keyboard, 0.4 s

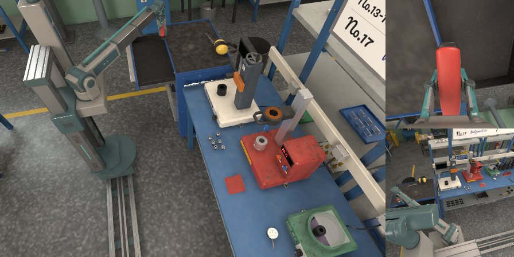R -248 1133 1796, 1 100 0, -100 1 -5, 37. Base. Camera 1311, 0 81 59, 100 0 0

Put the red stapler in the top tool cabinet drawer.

> a76 f44 s21 e1 x37
